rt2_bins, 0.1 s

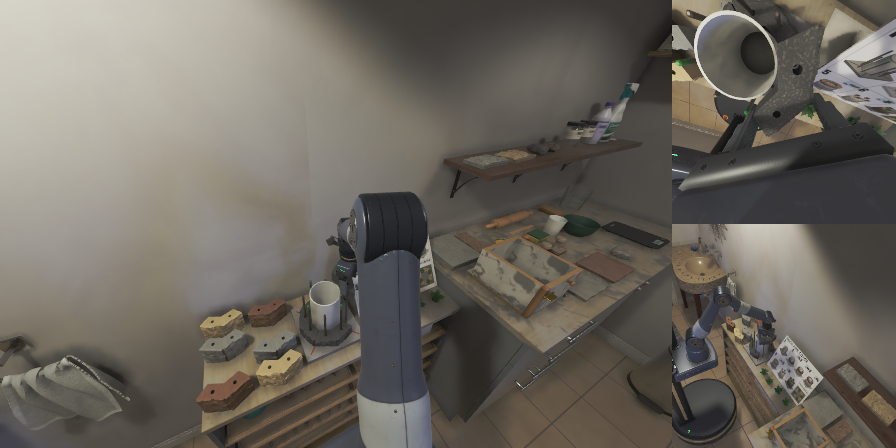R 507 -145 234, 0 -1 -100, 64 -76 1, 78. Base. Camera 23 117 829, 77 -34 -54, -40 -92 0

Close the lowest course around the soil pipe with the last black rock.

0 128 128 123 128 128 128 114 128 128 128
